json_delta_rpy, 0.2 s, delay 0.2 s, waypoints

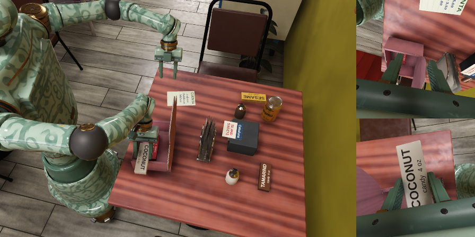R 455 -195 972, -6 -50 -87, -99 13 0, 45. L 553 144 1050, -5 -40 -92, 99 -12 0, 47. Base. Camera 576 -652 1910, 1 55 -83, 100 -2 0

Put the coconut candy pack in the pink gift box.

{"right": {"position": {"x": 9.4, "y": 88.4, "z": -17.6}, "rotation": {"roll": 0.7, "pitch": -0.1, "yaw": 1.4}, "grip": 0.38}, "left": {"position": {"x": 19.0, "y": 14.8, "z": 9.8}, "rotation": {"roll": -1.2, "pitch": 0.1, "yaw": 0.4}, "grip": 0.38}, "base": {"forward": -0.4, "left": -0.2, "turn_left": 0.0}}
